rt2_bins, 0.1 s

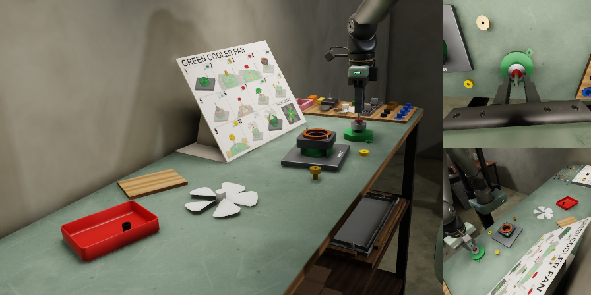R 413 -351 90, 0 0 -100, 13 -99 0, 24. Base. Camera 79 846 404, 53 -78 -33, -84 -54 -7

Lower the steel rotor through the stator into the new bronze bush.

0 128 128 126 128 128 128 200 128 128 128
